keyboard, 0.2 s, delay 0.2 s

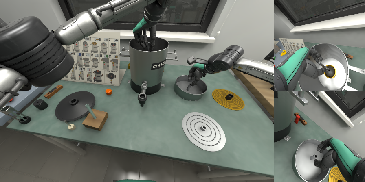R 300 353 410, 1 100 3, 16 -3 99, 32, tips 15 23 124, 24 70 125, 6 70 125, -10 40 66, -21 39 60. L 52 190 476, 17 98 9, 58 -2 -82, 27, tips 15 -26 124, 24 -67 125, 6 -68 125, -10 -41 63, -21 -40 57. Base. Head 2 30. Camera 1168, -1 72 69, 100 1 0

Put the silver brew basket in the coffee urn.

R> x1 L> a15 r17 s8 e2 j1 z27 thumb 0 3 0 index 0 -2 0 middle 0 -3 0
